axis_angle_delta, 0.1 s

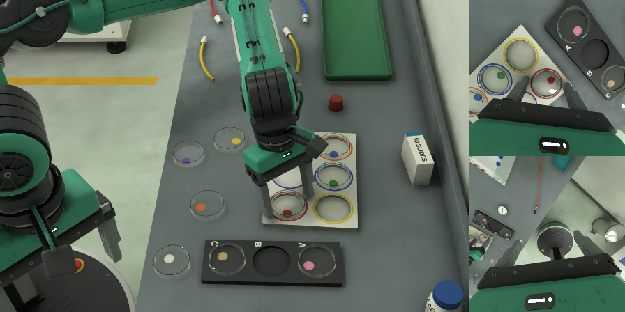R 577 25 1125, 0 0 -100, 0 -100 0, 110. L 492 440 847, 24 -4 -97, -16 -99 0, 74. Camera 999 -64 1685, -55 43 -71, 66 75 -6

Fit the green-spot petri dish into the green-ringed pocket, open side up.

right position: 0.0 0.0 0.0; rotation: 0.70 -0.71 -0.09 0.1
left position: 0.0 -0.1 0.6; rotation: 0.95 -0.12 0.29 0.1
